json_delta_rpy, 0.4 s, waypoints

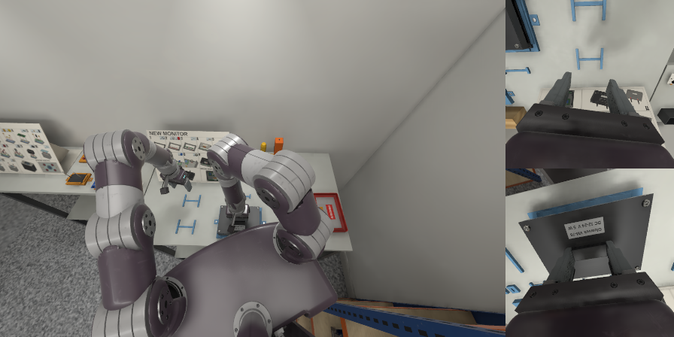R 286 -85 73, 0 0 -100, 44 90 0, 59. L 505 108 170, 0 0 -100, 62 79 0, 66. Base. Camera 7 -29 929, 50 -23 -84, -41 -91 0

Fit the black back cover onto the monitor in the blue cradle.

{"right": {"position": {"x": 3.9, "y": -2.1, "z": 0.0}, "grip": 0.52}, "left": {"position": {"x": 0.1, "y": -0.2, "z": 0.0}}, "base": {"forward": 0.2, "left": 0.0, "turn_left": 0.0}}
